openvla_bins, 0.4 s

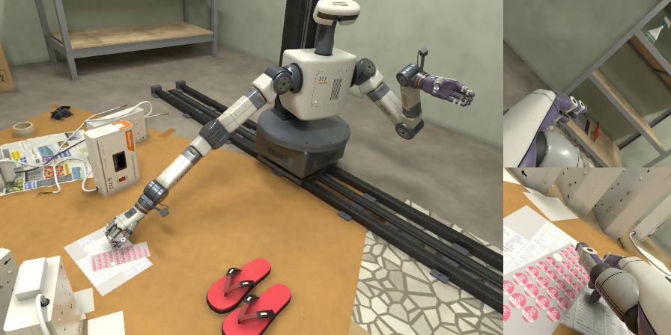R -475 281 1251, -28 89 36, -68 8 -73, 0, tips 65 95 80, 23 80 105, 5 77 126, -13 78 106, -32 68 91. L 694 -253 1159, -17 59 -79, -98 -12 13, 96, tips 15 12 123, 21 -106 124, 4 -106 125, -13 -107 122, -28 -104 102. Base. Camera 962, 7 -83 -55

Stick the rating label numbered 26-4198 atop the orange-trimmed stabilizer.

135 124 134 128 128 128 0 128 128 128 128 128 128 128 120 126 128 128 128 128 128 128 128 128 128 128 128 128 255 128 128 128 128 128 128 128 128 128 128 128 128 128 128 128 128 128 128
